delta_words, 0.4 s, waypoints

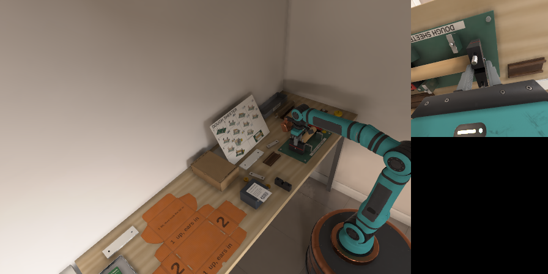R 425 1179 1257, 0 100 0, -70 0 -72, 30. Base. Camera 1269, -8 64 76, 99 13 0

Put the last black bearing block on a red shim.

R left 14 up 26 near 27 ccw 1
